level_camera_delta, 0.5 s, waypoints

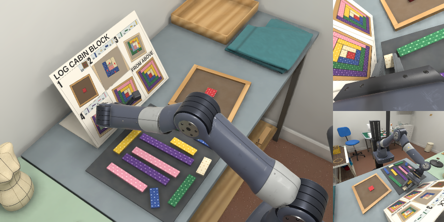R -110 1054 906, 40 69 60, 83 0 -55, 26. Base. Camera 1083, -1 75 66, 100 2 0

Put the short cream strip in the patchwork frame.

R538473523499500500474 B500499499
